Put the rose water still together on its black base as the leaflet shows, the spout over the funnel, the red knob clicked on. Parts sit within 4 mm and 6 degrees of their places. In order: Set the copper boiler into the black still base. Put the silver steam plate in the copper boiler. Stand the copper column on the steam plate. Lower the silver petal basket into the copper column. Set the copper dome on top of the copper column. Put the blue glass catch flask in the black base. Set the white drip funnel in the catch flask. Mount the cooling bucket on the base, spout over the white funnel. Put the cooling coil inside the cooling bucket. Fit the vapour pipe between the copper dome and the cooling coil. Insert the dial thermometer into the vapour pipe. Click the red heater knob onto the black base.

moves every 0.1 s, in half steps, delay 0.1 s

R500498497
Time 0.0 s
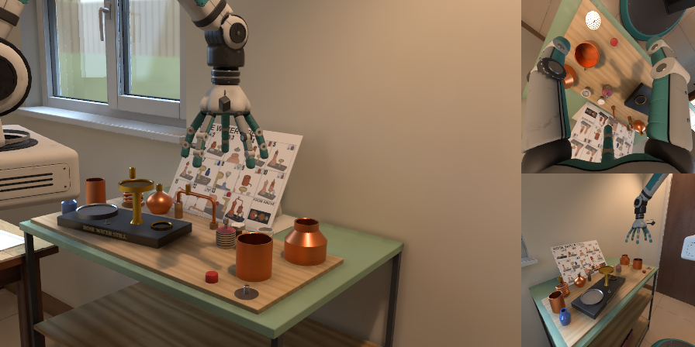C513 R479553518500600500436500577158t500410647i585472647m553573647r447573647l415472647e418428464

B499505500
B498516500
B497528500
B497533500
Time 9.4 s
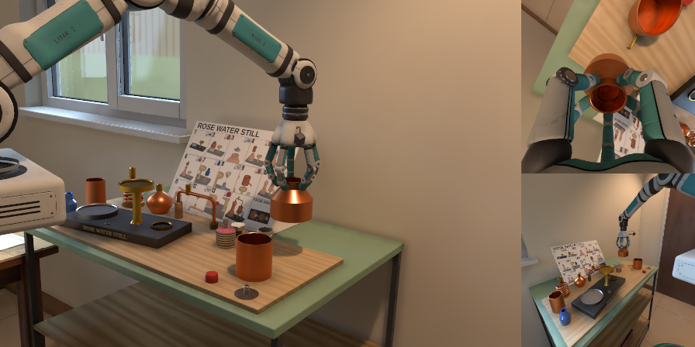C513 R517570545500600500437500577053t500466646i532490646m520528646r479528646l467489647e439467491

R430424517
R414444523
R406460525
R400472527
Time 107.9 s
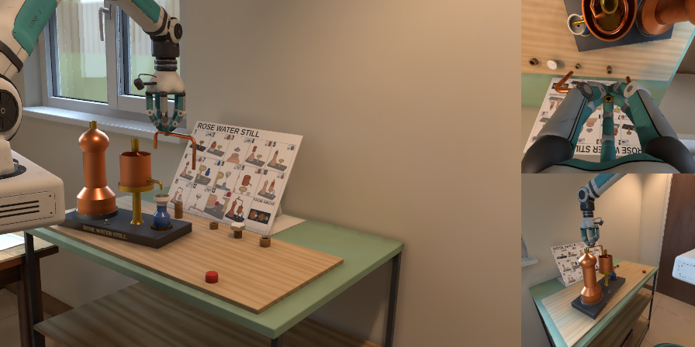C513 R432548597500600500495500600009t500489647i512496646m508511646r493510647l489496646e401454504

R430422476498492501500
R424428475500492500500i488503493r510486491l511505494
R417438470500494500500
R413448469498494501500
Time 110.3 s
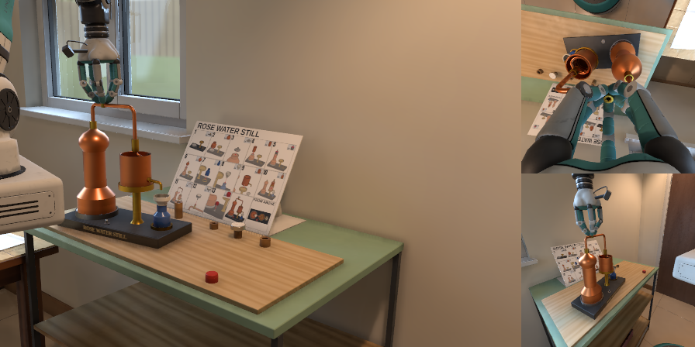C513 R395531585508600498488503599010t500488647i513496647m509511646r493511647l488496646e385443488

R502508496
R500508497
R500508497
R499506496
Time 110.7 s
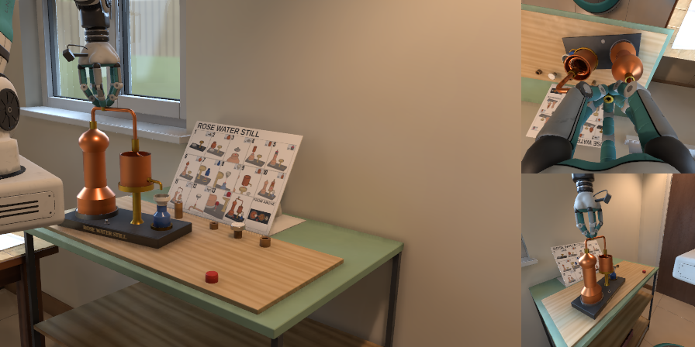C513 R395533585507600498488503599010t500488647i513496647m509511646r493511647l488496646e385443488

R499504496
hold
Rt501509495i493502496r508488492l507502496
hold
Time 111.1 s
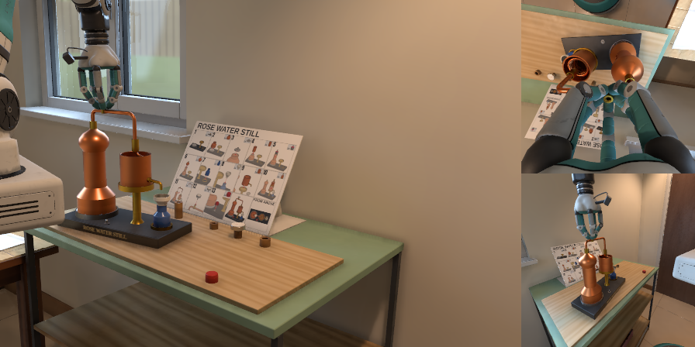C513 R395534585507600498488503599010t500488647i513496647m509511646r493511647l488496646e385443489

hold
Rt500505497i496501498m497497498r504494496l503501498
Rt500501500i500500501m499500500r500499500l500501500
Rt500499500i501500500m500501500r500501500l499500500
Rm501501500r500501500
Rt500499499i501500499r500501499l499500499
Ri501499500m501501500
Rt500495500i505498500m503505500r497504500l495499500
Rt500491500i508497500m506509500r495506500l492498500
Ri506498500m507511501r495506500
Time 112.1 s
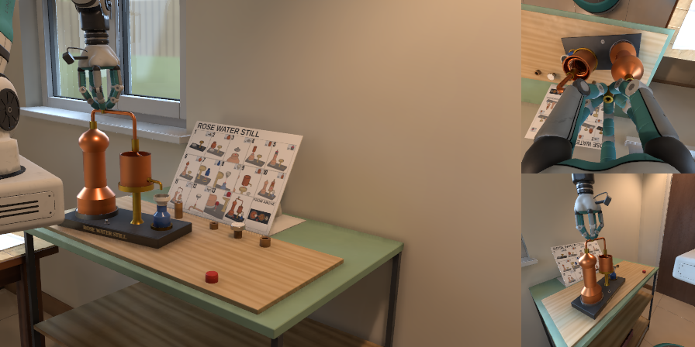C513 R395534585508600498488503599018t500483647i516495647m511514646r491514647l484495646e385443489

Ri504499500m504506501
Rm501501501
Rm499498500
Rm498497500
hold
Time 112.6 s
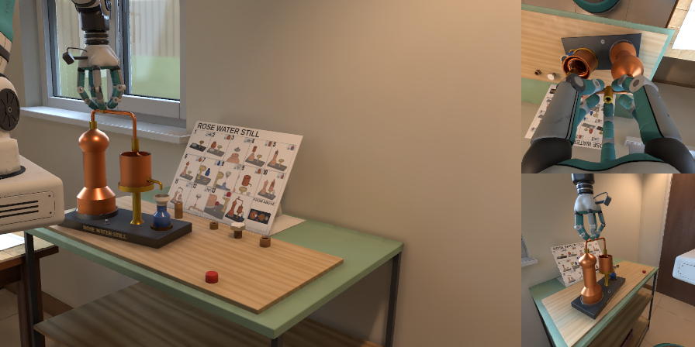C513 R395534585508600498488503599032t500477647i522493647m515521647r487519647l479493646e385443489

hold
R500484497t500496500i504499500m502502500r497503500l496498500
R502466496t500493500i507498500m504505500r495506500l493497500
R507448496t500490500i510497500m506508500r494508500l490497500
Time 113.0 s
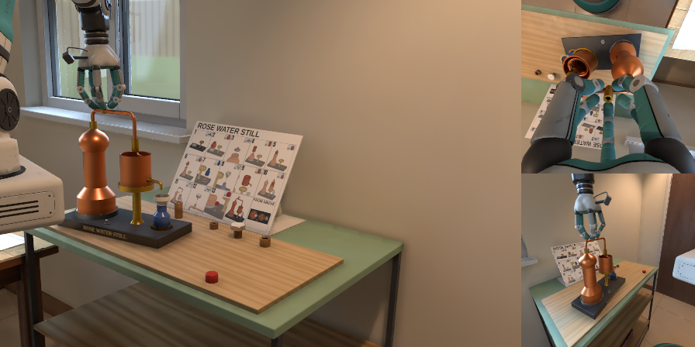C513 R395533585508600498488503599032t500476647i522493646m514519647r486519647l478493646e385443488

R517440496t500490500i511496500m506509500r494509500l489497500
R542452494t500493500
R568474490
R590500489501502502500
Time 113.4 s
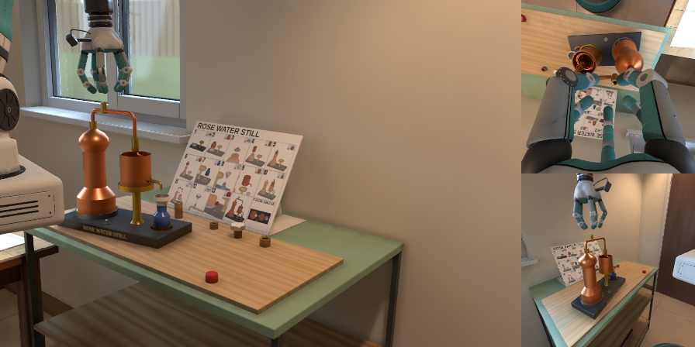C513 R400523585508600498488503599055t500464647i534489646m520528647r480529647l467489646e386442486

R602516487
R606528483501502502500
R604534480
R600538476501502502500
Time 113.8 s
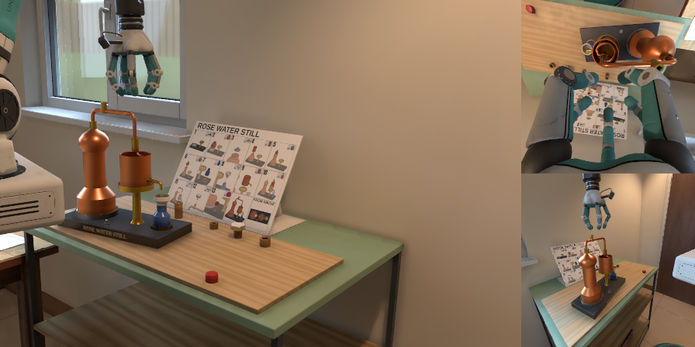C513 R420526583506600499489502599058t500463647i535488646m521530647r479530647l465489646e392443487

R597538475
R598538477500502500500
R601538477500502500500
R603538479
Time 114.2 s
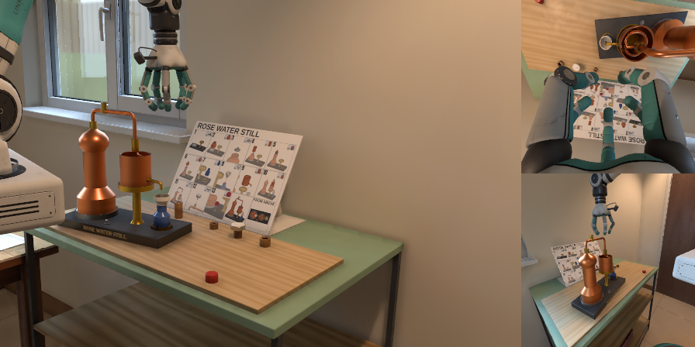C513 R442534579504600499490502599058t500463647i535488646m521530647r479530647l465489646e399445489

R601536480501502502500
R595540480
R589546482
R578560484503502500500
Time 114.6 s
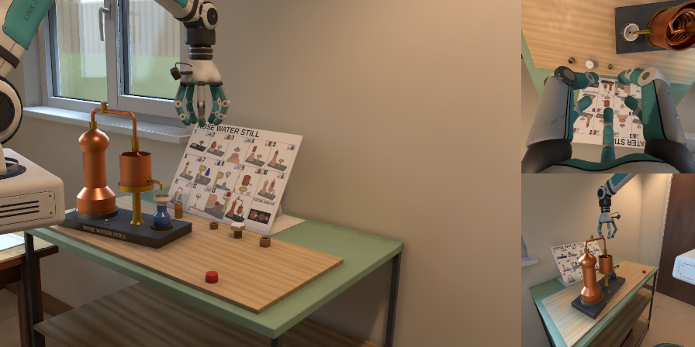C513 R463543575503600499491502600058t500463647i535488646m521530647r479530647l465489646e409450494

R568574484
R555588488
R542598491500502500500
R532602491501502502500
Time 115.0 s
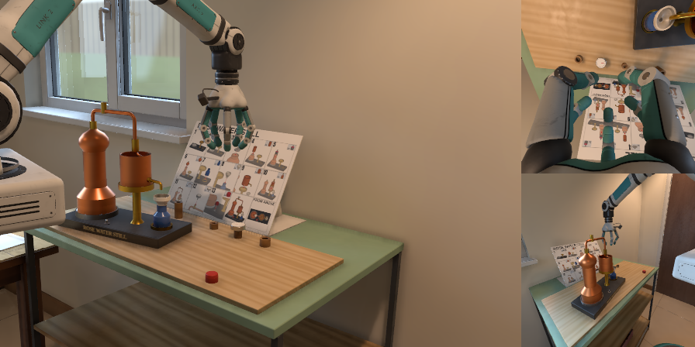C513 R478559573502600500492501600058t500463647i535488646m521530647r479530647l465489646e419457498

R525604492
R518604493501502502500
R512604495
R507596496
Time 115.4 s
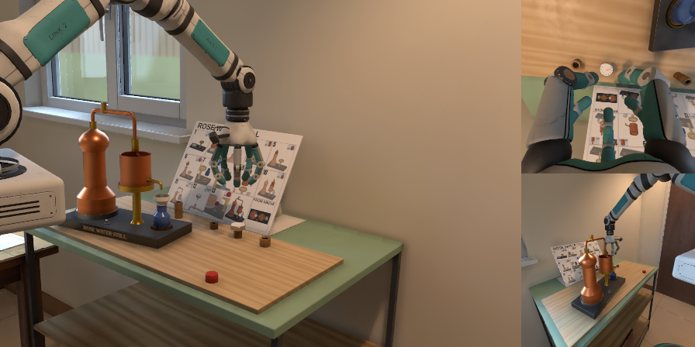C513 R484581572500600500493500600058t500463647i535488646m521530647r479530647l465489646e427467504

R503582495
R502562496
R500546497
R500526497
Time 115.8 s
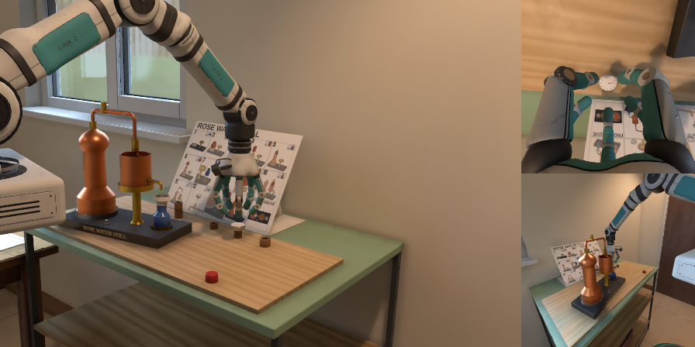C513 R485599572500600500494500600058t500463647i535488646m521530647r479530647l465489646e432476509

R500510497
R500500497
hold
hold
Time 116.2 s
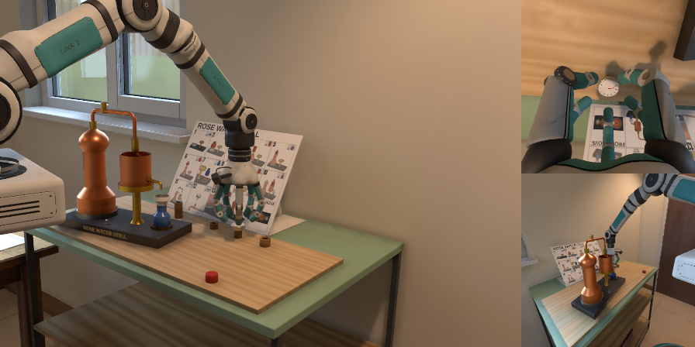C513 R485603572500600500494500600058t500463647i535488646m521530647r479530647l465489646e432478510

R499506498t500504500i497501500m498497500r502497500l502500500
R499514498t500505500i496501500m497496500r503496500l504501500
R500524497t500505500i496501500m497496500r503496500
R500526497t500505500i496502500m497496500r503496500l504501500
R499522496t500505500i496502500m497496500r503496500l504501500
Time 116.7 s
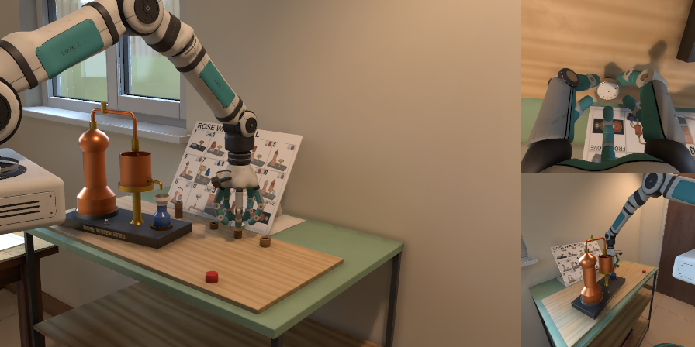C513 R485607572500600500494500600049t500468647i532489646m519527647r481527647l468489646e433480511

R497514497t500505500i496502500m497496500r503496500
R499506496t500505500i495501500m497496500r503495500l504501500
R500500497t500505500i495501500m497496500r503495500l504501500
Rt500501500i495501500m499498500r500499500
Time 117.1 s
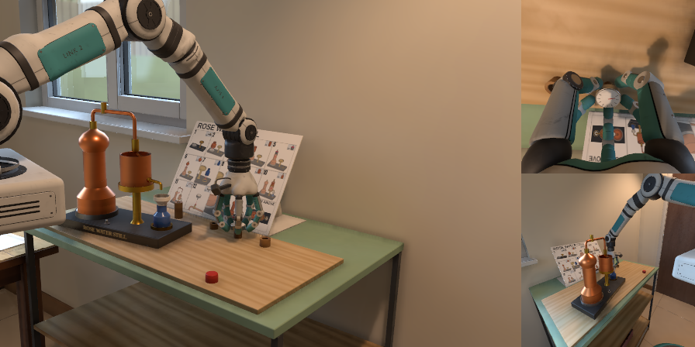C513 R485610572500600500494500600038t500474647i528491647m516522647r484523647l471491646e434482512

Rt500500499i495502500m500500499l504502500
Ri499500500m500500499l504502500
Rt500502499i499501499m499498499r501498499l499500500
Rt500506499i493502497m495493498r505493497l505501498
Rt500509497i488504494m492489495r508489494l510503495
hold
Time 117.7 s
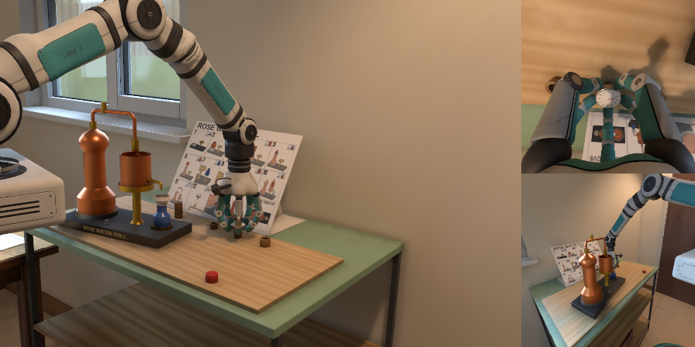C513 R485610572500600500494500600037t500474647i524492647m515521647r484522647l474492646e434482512

hold
Rm494491495
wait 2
R500486497
R499472498
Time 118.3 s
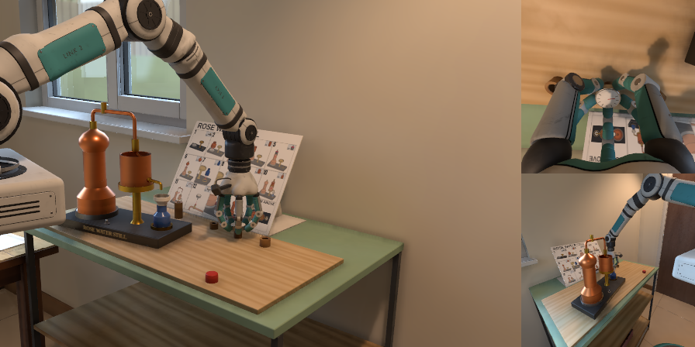C513 R485610572500600500494500600035t500475647i523492646m515521646r484521647l475492646e434482512

R496460498
R492452499
R480438507
R462426514500498500500
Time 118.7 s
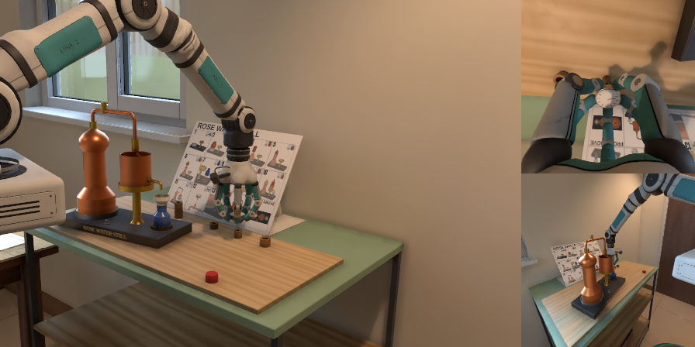C513 R484602572500600500494500600035t500475647i523492646m515521646r484521646l475492646e432478510

R446420522500496500500
R435422526500496500500
R428426529501496502500t500508496i489503495r508492495
R424428531501494502500
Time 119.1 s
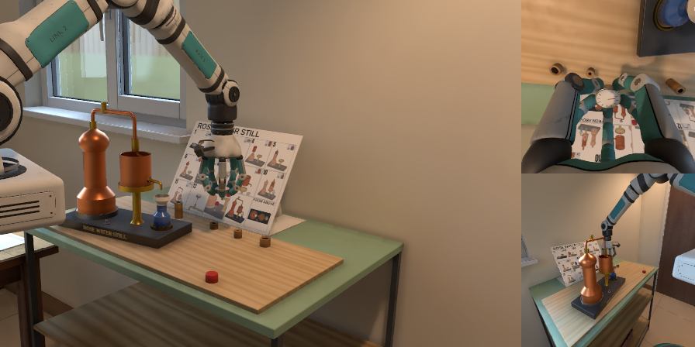C513 R472586577501600500491500600035t500475647i523492646m515521646r484521646l475492646e423468508

R424430531500494500500t500509496m494490495r508491495l510504495
R423430526498494501500t500508496m494491495l510503495
R424426525
R427424522501496502500m493490495
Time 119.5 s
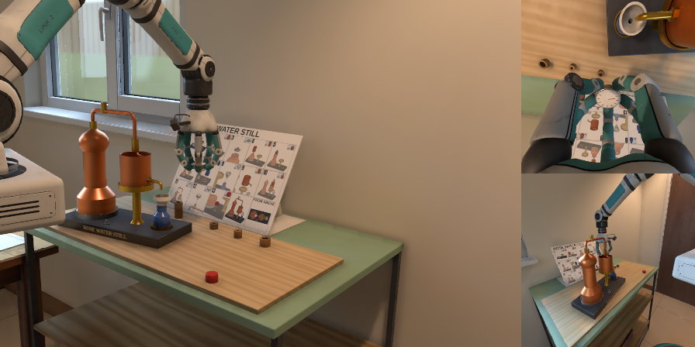C513 R455571584501600500487500599035t500475646i523492646m515521646r485521647l476492646e413460505

R429422518500494500500t500508497m494491496l509503496
R429420515498494501500
R431416511498494501500m493490495l510503496
R434414506501496502500
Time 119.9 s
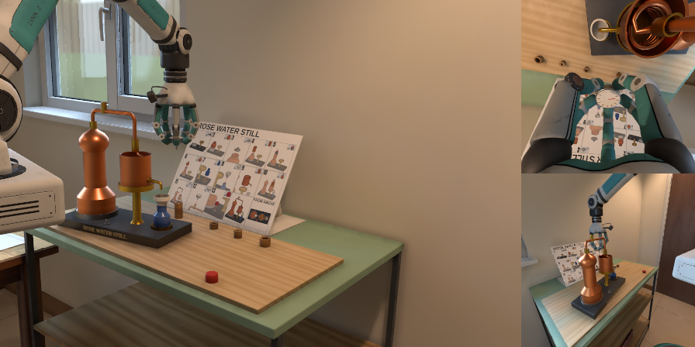C513 R440554588501600500484500599035t500475647i523492646m515521647r485521647l476492646e404453501

R436412502501496502500t500510496i487504494m492489494r508489494l512503495
R433414499500494500500t500511495i486505493m491488493r509488493l513504493
R428420498500494500500t500510495i487504494m492489494r508489494l512503494
R421426496498496501500i486504493m491488493r510488493l513504493
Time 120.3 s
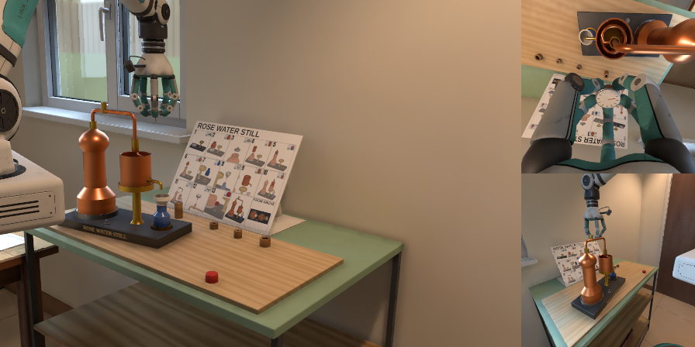C513 R426536589501600501480500598035t500475647i523492646m515521647r485521646l476492646e397448495

R413438490498496501500t500509496i487504494m492489494r509489494l511503495
R409452485500494500500t500508497i489503495m493490495r508491495l510503496
R415468483m494491495r507491496l509502496
R423478484500498503500t500508496m493490495r508491495l510503495
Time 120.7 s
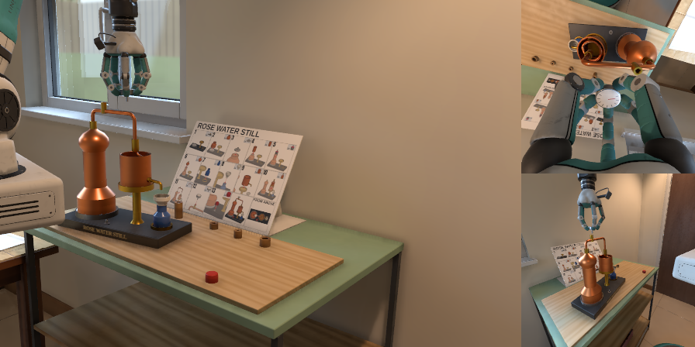C513 R407525587501600501476500597035t500475647i523492646m515521647r485521646l476492646e390443489

R439490486
R456498488m494491495r507491495
R475502492
R490502495
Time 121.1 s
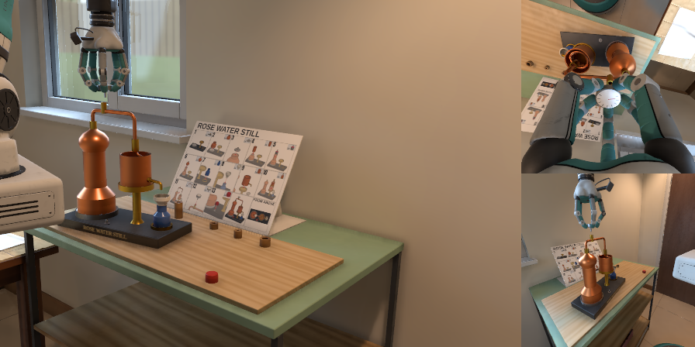C513 R396523585500600500476500597035t500475646i523492646m515521647r485521647l476492646e386442485

R497500497
hold
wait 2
R500500497
R502504499500498500500
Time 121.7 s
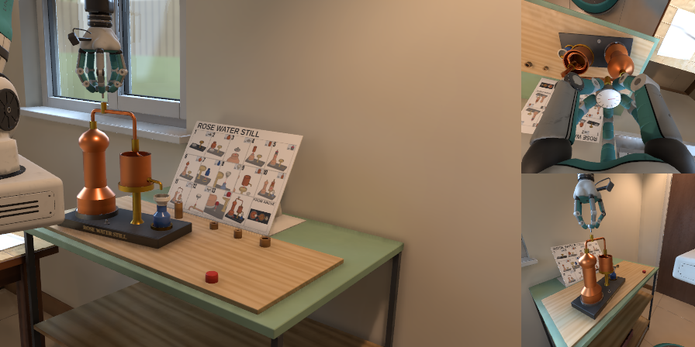C513 R395524585500600500476500597035t500475646i523492646m515521647r485521647l476492646e386442485

R503508497
R503508497
R502508499
R500508497500500500500
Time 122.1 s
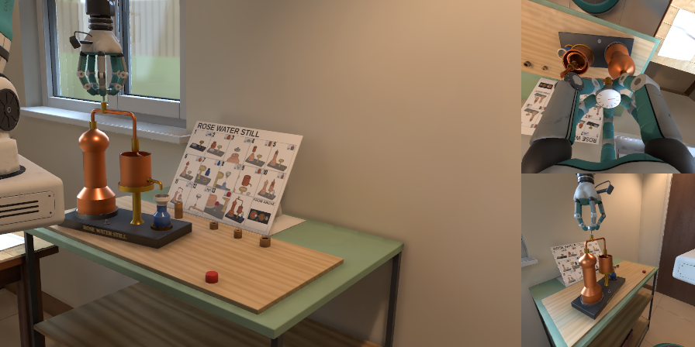C513 R395526585500600500475500597035t500475646i523492646m515521647r485521647l476492646e386442486

R500508497
R500508497
R499510496
R499510496
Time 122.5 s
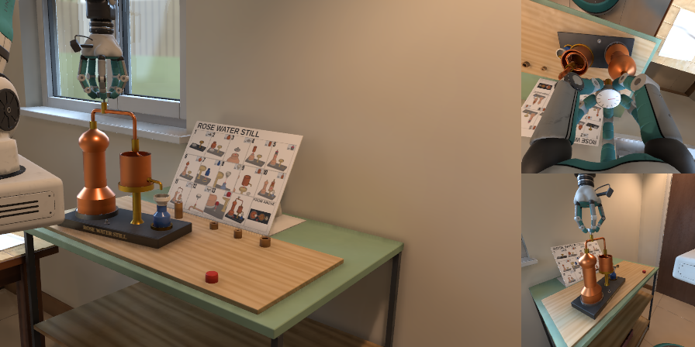C513 R395528586500600500475500597035t500475646i523492646m515521647r485521647l476492646e386442486

R499508496
R500508497
R500506497
hold
